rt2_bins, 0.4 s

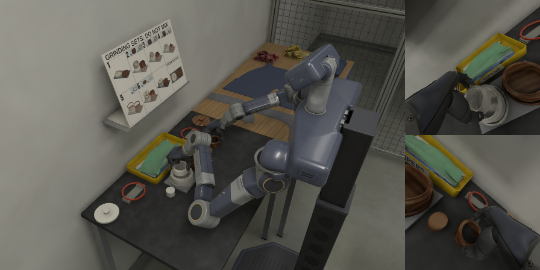R 528 -251 32, 0 0 -100, 100 -1 0, 63, tips 14 9 124, 24 87 125, 7 88 125, -10 43 56, -22 42 51. L 536 64 100, 0 0 -100, -100 0 0, 63, tips 15 -7 125, 24 -84 125, 6 -85 125, -10 -42 56, -22 -42 51. Base. Camera -92 982 1170, 38 -68 -63, -87 -49 1

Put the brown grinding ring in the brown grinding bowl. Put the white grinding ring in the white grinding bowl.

0 128 128 128 128 128 128 126 128 128 128 128 128 128 128 128 128 128 128 128 128 128 128 128 124 114 128 128 128 128 128 128 128 128 128 128 128 128 128 128 128 128 128 128 128 128 128 128
